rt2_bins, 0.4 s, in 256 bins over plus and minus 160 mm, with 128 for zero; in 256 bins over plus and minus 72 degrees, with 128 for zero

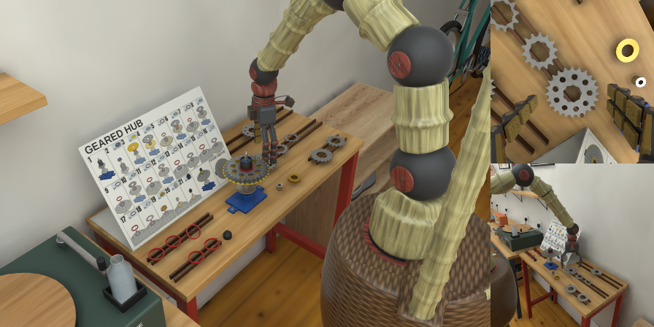R 499 -307 58, -1 0 -100, -63 77 1, 110. Base. Camera 55 821 919, 33 -73 -60, -91 -41 -1

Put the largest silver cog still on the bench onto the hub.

0 128 128 120 128 127 129 42 128 128 128
